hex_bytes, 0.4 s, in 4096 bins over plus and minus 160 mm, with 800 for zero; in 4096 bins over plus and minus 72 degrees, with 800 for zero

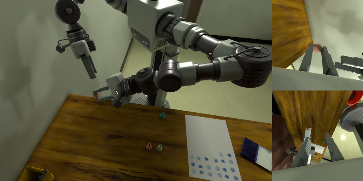R -162 395 415, 24 92 -31, -19 35 92, 44. L -154 450 355, -88 47 9, -38 -80 47, 25. Camera 671, 1 76 65, 100 -2 0

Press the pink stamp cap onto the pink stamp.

8E466984E8A57AF9EB94288A90285B77F86F7C6CEA
